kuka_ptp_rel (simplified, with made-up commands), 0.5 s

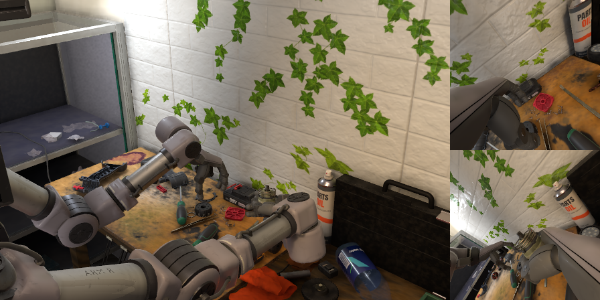R joints 53 -19 35 65 -66 7, 621 177 853, -46 87 -15, 88 44 -15, 2, tips 28 65 99, 26 105 125, 5 60 123, -11 54 122, -40 102 103. L joints 32 12 84 4 -80 13, 629 377 794, -2 -3 -100, -96 -26 3, 63, tips 15 -8 125, 24 -86 125, 5 -86 125, -11 -40 66, -27 -37 59. Torso joints 328. Base. Camera 97 -654 1462, 44 79 -43, 86 -50 -3

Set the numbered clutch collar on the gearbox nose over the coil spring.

R: PTP_REL {A1 -0.04, A2 0.00, A3 0.07, A4 -0.03, A5 -0.02, A6 0.03}
R: GRIP(0.0)
L: PTP_REL {A1 -2.38, A2 3.32, A3 -3.44, A4 -0.52, A5 6.05, A6 3.54}
L: GRIP(62.7)
